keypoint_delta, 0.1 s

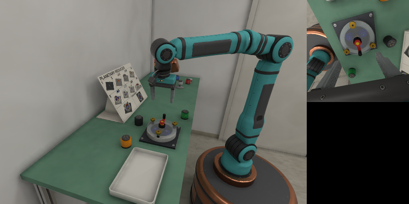R 53 313 711, 6 98 17, -95 0 31, 79. Camera 537, 1 42 91, 100 -4 0

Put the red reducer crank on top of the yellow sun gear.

done
